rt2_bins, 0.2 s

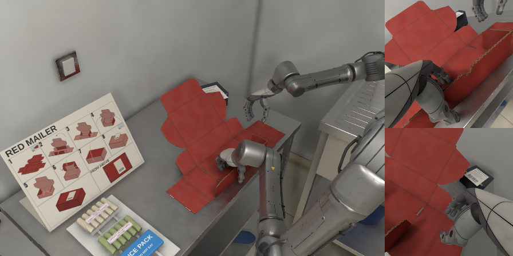R 583 -232 76, -21 25 -95, 98 4 -21, 45, tips 14 22 134, 25 81 135, 7 84 135, -12 84 131. L 516 36 20, -5 -10 -99, -95 31 2, 76, tips 11 -5 134, 25 -94 135, 7 -100 134, -11 -90 131. Base. Camera 68 854 1001, 48 -60 -64, -78 -62 1

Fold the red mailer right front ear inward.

0 147 116 112 127 156 123 150 128 121 130 129 130 128 128 127 128 128 126 128 128 128 128 128 128 128 76 128 128 128 128 128 128 128 128 128 128 128 128 128 128 128
